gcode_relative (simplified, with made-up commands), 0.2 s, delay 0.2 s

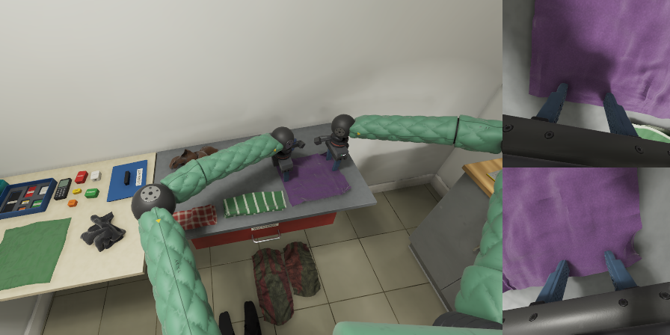R 786 -344 779, 0 5 -100, 100 -8 0, 54. L 803 -127 778, 0 -5 -100, -100 7 0, 55. Base. Camera 145 148 1645, 64 -13 -75, -28 -96 -7

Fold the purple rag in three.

T1 G91 G1 X-1.1 Y0.1 Z-2.4
T2 G91 G1 X0.7 Y0.3 Z-3.2
